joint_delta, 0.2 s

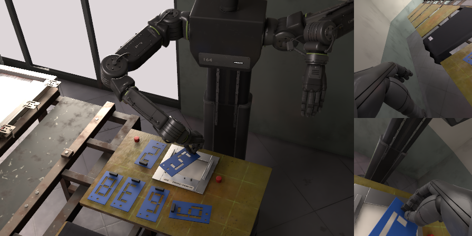R joints 83 33 -106 95 121 -68 -93, 404 -71 73, 1 1 -100, -80 61 0, 5, tips 13 30 104, 19 48 105, 5 48 105, -8 35 47, -18 35 43. L joints -6 121 28 122 100 -62 48, 447 280 394, 0 0 -100, -100 0 0, 81, tips 13 10 103, 18 -89 104, 3 -90 105, -11 -90 102, -24 -88 86. Torso joints 896. Base. Camera 1451 146 1221, -71 -18 -68, -22 98 -4

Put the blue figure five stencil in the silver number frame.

R537483442512511426348495t502514495i500493498m499494497r500500500l500500500 L500499498503496502503500 T502 B500500500
